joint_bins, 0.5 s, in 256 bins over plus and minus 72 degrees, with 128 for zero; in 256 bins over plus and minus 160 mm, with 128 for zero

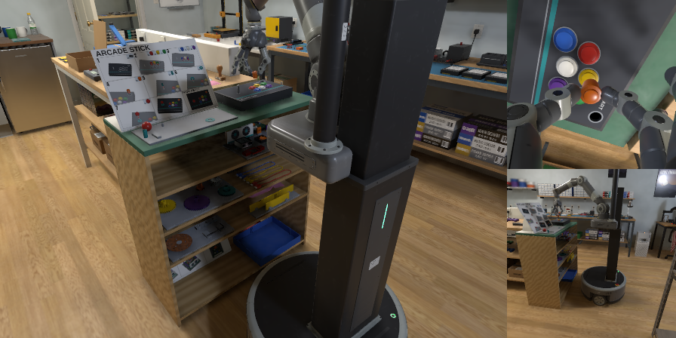R joints 18 39 3 73 -26 82 -63, 686 -178 998, -1 0 -100, 91 42 -1, 22, tips 0 -25 175, 30 95 176, 0 21 178, -30 94 176. Torso joints 718. Base. Camera -544 697 1335, 72 -50 -49, -58 -82 -2

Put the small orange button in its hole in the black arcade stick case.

134 150 126 93 123 144 113 11 128 126 129 128 128 128 128 131 128 128 128 128 128 128 128 128
